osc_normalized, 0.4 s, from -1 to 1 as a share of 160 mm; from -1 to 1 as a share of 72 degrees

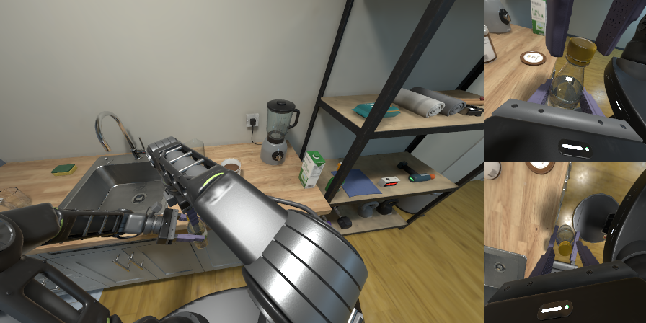R 370 121 204, 0 0 -100, -87 -49 0, 52. L 370 102 96, 1 -89 -46, -100 -1 0, 60. Camera 55 -10 698, 74 -11 -66, -14 -99 0

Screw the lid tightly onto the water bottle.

[0.007, -0.047, 0.075, 0.000, 0.008, 0.000, 0.05, 0.000, 0.000, 0.000, 0.000, 0.000, 0.000, 0.08]
